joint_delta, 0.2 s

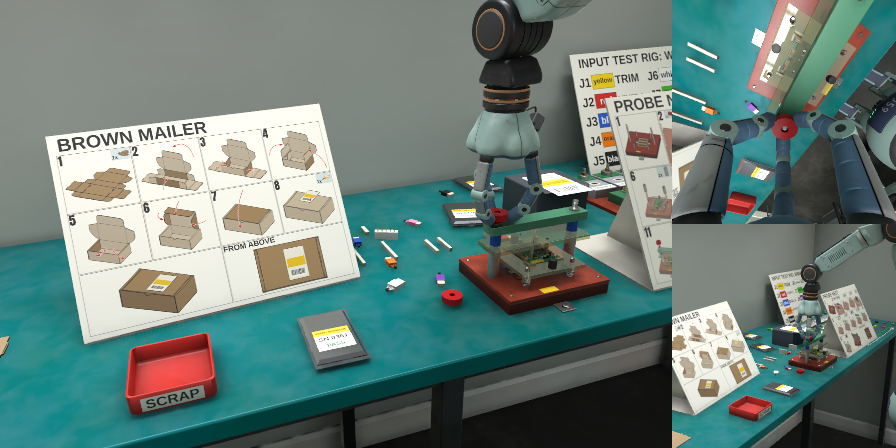R joints -11 3 114 -3 52 -165, 380 74 131, 0 0 -100, -100 5 0, 23, tips 0 -19 146, 17 10 147, -17 9 146. Torso joints 163. Base. Camera -231 486 424, 89 -24 -39, -28 -96 -5

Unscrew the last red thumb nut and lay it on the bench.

R499499502499499477485t500512495i484490491m516496493 B500500500
